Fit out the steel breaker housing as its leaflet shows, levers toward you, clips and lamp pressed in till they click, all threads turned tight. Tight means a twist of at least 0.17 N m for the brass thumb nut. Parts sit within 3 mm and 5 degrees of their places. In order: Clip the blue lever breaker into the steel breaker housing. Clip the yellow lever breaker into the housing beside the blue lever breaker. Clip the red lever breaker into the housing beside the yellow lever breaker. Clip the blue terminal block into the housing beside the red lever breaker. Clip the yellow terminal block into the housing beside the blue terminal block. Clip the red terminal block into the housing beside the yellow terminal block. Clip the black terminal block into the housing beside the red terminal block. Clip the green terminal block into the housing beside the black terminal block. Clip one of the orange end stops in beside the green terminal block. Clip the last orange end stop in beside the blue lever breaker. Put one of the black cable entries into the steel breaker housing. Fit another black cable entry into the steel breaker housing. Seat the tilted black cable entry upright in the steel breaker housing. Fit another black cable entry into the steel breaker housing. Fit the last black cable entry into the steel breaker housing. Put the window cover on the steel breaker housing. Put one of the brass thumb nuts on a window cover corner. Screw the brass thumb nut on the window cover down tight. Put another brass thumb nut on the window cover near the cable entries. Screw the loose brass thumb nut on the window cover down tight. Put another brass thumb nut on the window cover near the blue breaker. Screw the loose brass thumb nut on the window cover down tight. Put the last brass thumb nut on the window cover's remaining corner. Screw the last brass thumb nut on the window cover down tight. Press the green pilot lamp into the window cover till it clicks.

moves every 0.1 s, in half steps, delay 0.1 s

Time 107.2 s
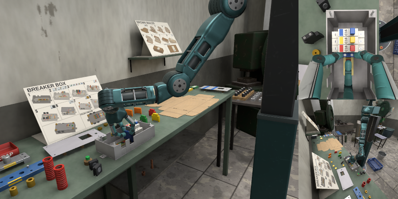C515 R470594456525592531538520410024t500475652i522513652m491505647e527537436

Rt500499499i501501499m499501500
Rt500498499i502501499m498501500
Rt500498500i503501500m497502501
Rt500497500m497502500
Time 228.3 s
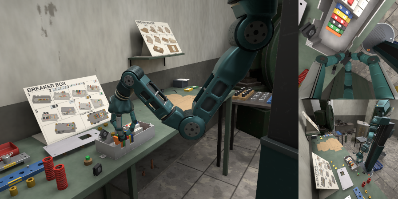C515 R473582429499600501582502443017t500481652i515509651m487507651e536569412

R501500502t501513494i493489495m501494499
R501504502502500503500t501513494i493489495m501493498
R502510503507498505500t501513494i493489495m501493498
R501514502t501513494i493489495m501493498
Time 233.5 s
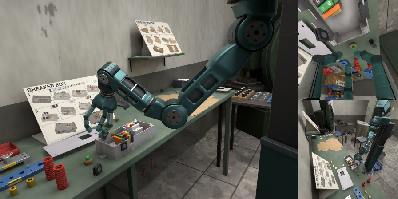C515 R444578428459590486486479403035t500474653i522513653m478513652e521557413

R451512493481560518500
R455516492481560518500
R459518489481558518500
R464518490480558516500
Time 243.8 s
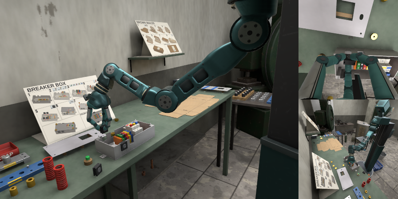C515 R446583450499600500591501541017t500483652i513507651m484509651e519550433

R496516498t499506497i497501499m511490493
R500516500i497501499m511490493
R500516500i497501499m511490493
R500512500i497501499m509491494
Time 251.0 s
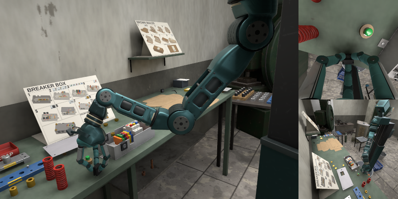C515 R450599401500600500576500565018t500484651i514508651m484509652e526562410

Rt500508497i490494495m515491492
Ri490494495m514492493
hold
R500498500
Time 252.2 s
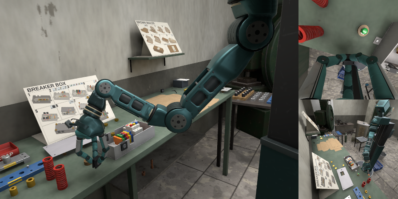C515 R450591401500600500576500565015t500486651i511506650m483510653e524561410

hold
hold
R501484502
R504464505
R518452519499504498500
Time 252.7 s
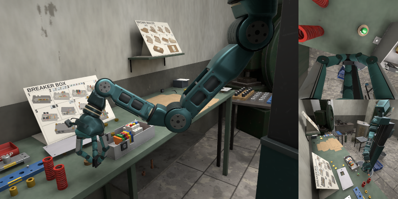C515 R450589401500600500576500565015t500486651i511506650m483510653e523560410

R536452535496510495500
R556462558495516494500
R568474573497518492500
R571482587498520494500
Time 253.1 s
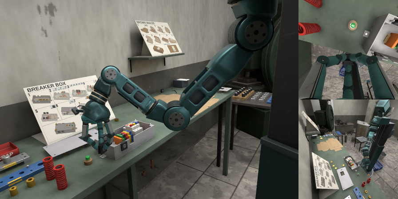C515 R459580410502600497581500559015t500486651i511506650m483510653e526562416

R565486592499520496500
R554500587500520497500
R543512580500518497500
R533518568500514497500
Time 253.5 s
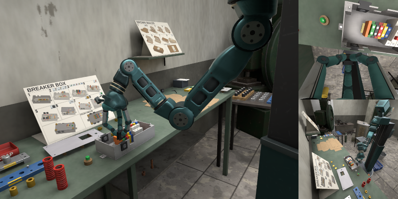C515 R472579429504600496589499546015t500486651i511506650m483510653e533565424

R526516556502510499500
R519514541502508499500
R513510526500506500500
R506506513
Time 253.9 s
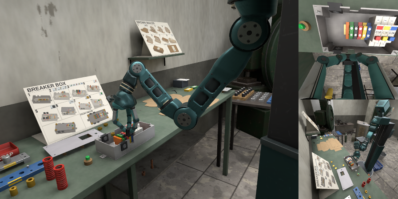C515 R477582439504600496592498540015t500486651i511506650m483510653e537567428

hold
R500500500502500499500
hold
hold
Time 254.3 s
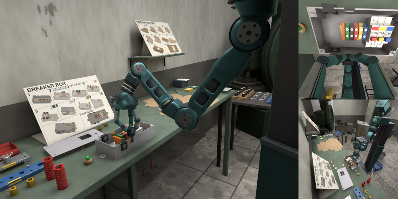C515 R477582440504600496592498539015t500486651i511506650m483510653e537567428

hold
hold
R498508501
R497516500499500498500
R499518498
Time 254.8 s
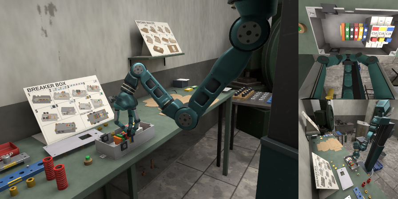C515 R477584440505600496592497539015t500486651i511506650m483510653e537567428

R500516500
R500514500
R500512500
R500508500
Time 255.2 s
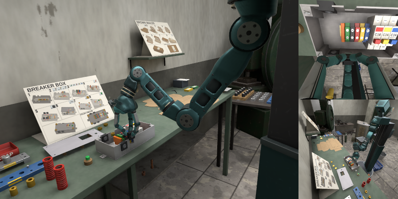C515 R477587440505600495592497539015t500486651i511506650m483510653e538568427

hold
hold
hold
R500512500
R500522500
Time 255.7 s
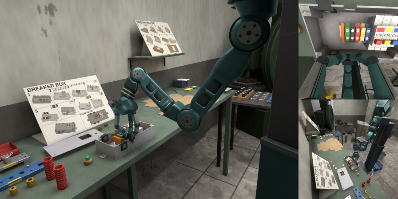C515 R477588440505600496592497539015t500486651i511506650m483510653e539568427

R500526500
R500524500
R500520500
R498514501
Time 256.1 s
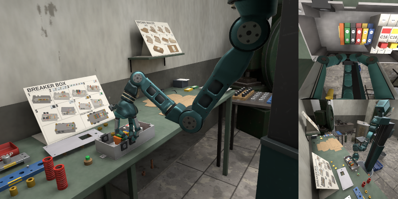C515 R477593440505600495592497539015t500486651i511506650m483510653e541570426

hold
hold
hold
R500502500
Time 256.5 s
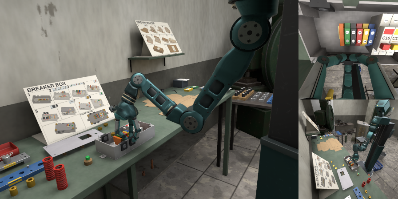C515 R477593440505600495592497539014t500486650i511506649m483510652e541570426

R500498500
Rt500502499i497498499m511494495
Rt500495501i504502501m503498498
R500498500t500491502i509505503m498501500
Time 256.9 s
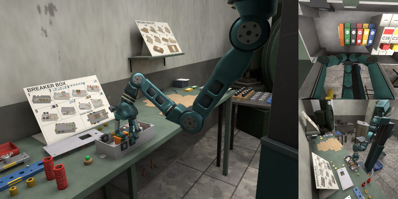C515 R477593440505600495592497539015t500486651i511506650m482510653e541570426

Rt500491502i509505503m498501500
Rt500493502i509505503m498501500
R498498501t500498501i504502501
R500482500i501500500
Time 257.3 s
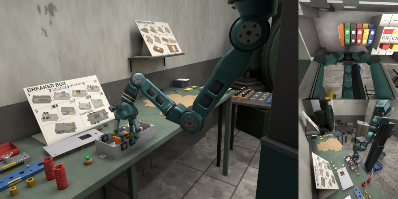C515 R477593440505600496592497539030t500476653i520512653m480512653e541569426

R501464502t500498500i501501500m498501500
R499446506504496505500t500493500i506503500m494504500
R501438514511490507500
R502446532521480511500
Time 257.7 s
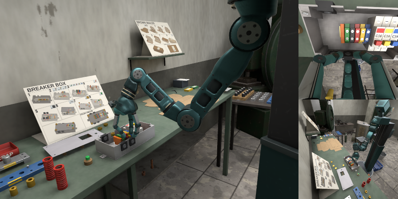C515 R477585441503600498591498541038t500472653i523513653m477513653e537567428

R504462547534472517500
R505474557539466520500
R508478562540464522500
R508480565539464520500
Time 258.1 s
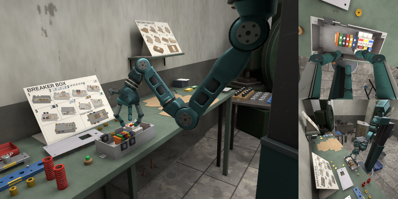C515 R477576452489597521581497558044t500470653i526515653m474515653e539568429

R509480567541464519500
R510480561539468517500
R511484553535472515500
R508486542528476513500
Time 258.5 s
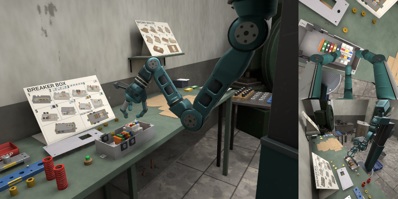C515 R479572466468585541566488574044t500470653i527515653m474515653e546570431

R506488533524482511500
R504490525519488508500
R502494516514492504500
R501496507507496502500
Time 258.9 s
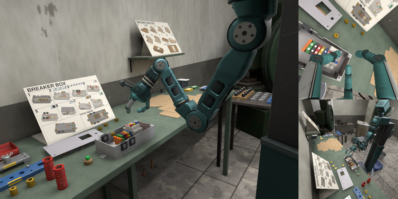C515 R480569473457575550557480579044t500470653i527515653m474515653e549572431

R501498502501498502500
hold
R500500500
hold
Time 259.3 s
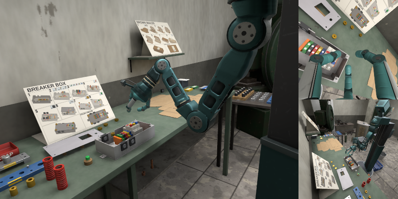C515 R480569473455574550556480580044t500470653i527515653m474515653e550572431

B500500497
B501500492
B502500486
B503500480
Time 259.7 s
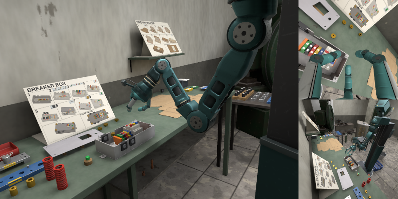C515 R481569475456574551558480579044t500470653i527515653m474515653e550572432

B503500474
R501500502 B504500468
R501500501 B505500462
B506500457
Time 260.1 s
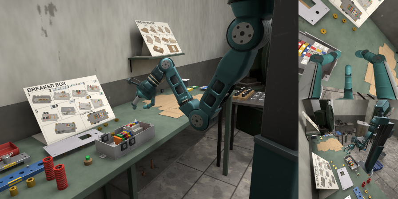C515 R489569486461574555565480573044t500470653i527515653m474515653e554572437

B506500452
R501500501 B507500447
R501500501 B507500443
B508500438
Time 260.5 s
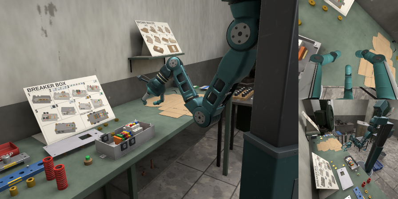C515 R503569503470574560575480563044t500470653i527515653m474515653e560572444

R502500501 B509499434
B509499430
B510499426
B510499424
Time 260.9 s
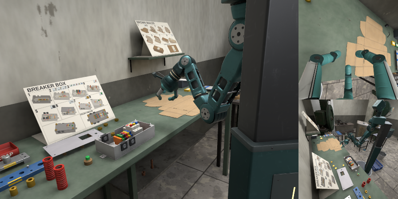C515 R527569521482574565586480546044t500470653i527515653m474515653e570572452

B511499421
B510499418
B511499416
B511499414
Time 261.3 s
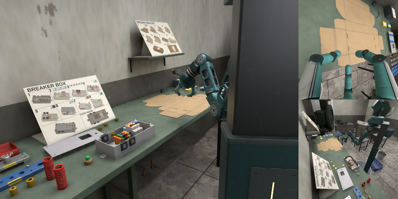C515 R558569536498574567595480525044t500470653i527515653m474515653e584572459

B511499413
R502500500 B511499412
B512499412
B512499411
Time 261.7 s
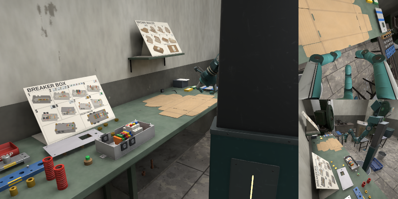C515 R595569544516574566598480500044t500470653i527515653m474515653e600572462

B512499411
B511499412
B511499413
B511499415
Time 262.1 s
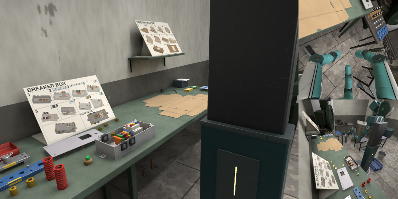C515 R633569541532574559595480475044t500470653i527515653m474515653e617572461

B511499417
B511499419
B510499421
B510499424
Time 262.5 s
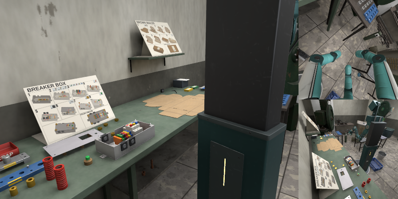C515 R666569531545574550586480453044t500470653i527515653m474515653e632572457

B509499428
B509499432
B508499435
R498500501 B508499439
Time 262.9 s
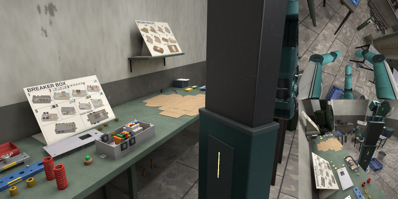C515 R692569515554574540574480436044t500470653i527515653m474515653e643572450

B507499444
B507499449
B506499454
B505499460
